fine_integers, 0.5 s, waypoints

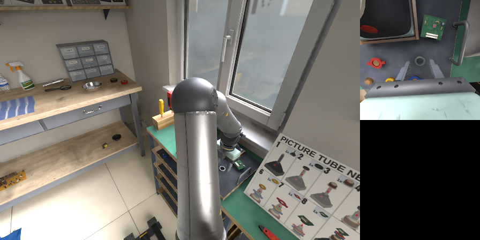R 293 -384 53, 0 0 -100, -100 0 0, 50. Camera 3 97 681, 65 -50 -57, -61 -80 0
29282,-38381,5271,22217,-22206,-46,4956

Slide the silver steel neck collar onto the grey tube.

29245,-38279,3196,22231,-22190,-43,4956
